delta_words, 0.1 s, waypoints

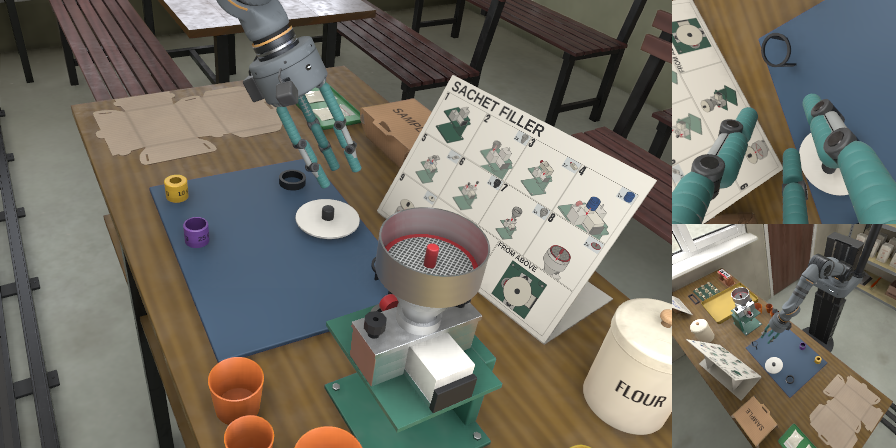R 34 512 824, 47 87 -14, -66 24 -71, 47. Base. Camera 710, 4 60 80, 100 -7 0

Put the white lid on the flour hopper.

R left 14 down 46 away 62 ccw 9 tipright 2 B500500500
